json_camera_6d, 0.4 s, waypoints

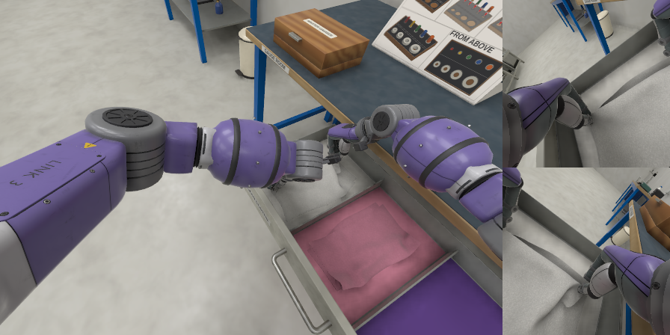R 251 -34 691, 5 65 76, -49 -64 59, 0, tips 17 37 125, 18 52 126, 2 47 125, -12 47 122. L 75 42 638, 5 66 75, 44 66 -60, 0, tips 15 -40 125, 16 -55 126, 4 -53 126, -13 -47 122. Base. Head 6 54. Camera 1277, 0 -58 -81
{"right": {"position": [0.251, -0.034, 0.691], "rotation": [-0.868, 0.405, -0.288, -0.494, -0.641, 0.588], "gripper": 0.000, "thumb": [0.017, 0.037, 0.125], "index": [0.018, 0.052, 0.126], "middle": [0.002, 0.047, 0.125], "ring": [-0.012, 0.047, 0.122]}, "left": {"position": [0.075, 0.042, 0.638], "rotation": [0.895, -0.362, 0.260, 0.443, 0.663, -0.604], "gripper": 0.000, "thumb": [0.015, -0.040, 0.125], "index": [0.016, -0.055, 0.126], "middle": [0.004, -0.053, 0.126], "ring": [-0.013, -0.047, 0.122]}, "base": [0.000, 0.000, 0.000], "head": [0.101, 0.949]}

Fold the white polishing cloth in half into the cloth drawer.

{"right": {"position": [0.246, -0.036, 0.704], "rotation": [-0.867, 0.408, -0.285, -0.492, -0.616, 0.616], "gripper": 0.000, "thumb": [0.018, 0.065, 0.113], "index": [0.020, 0.035, 0.118], "middle": [0.005, 0.039, 0.121], "ring": [-0.012, 0.048, 0.122]}, "left": {"position": [0.069, 0.040, 0.651], "rotation": [0.895, -0.361, 0.260, 0.441, 0.642, -0.627], "gripper": 0.000, "thumb": [0.018, -0.068, 0.112], "index": [0.020, -0.038, 0.119], "middle": [0.005, -0.044, 0.122], "ring": [-0.013, -0.047, 0.122]}, "base": [0.000, 0.000, 0.000], "head": [0.100, 0.949]}
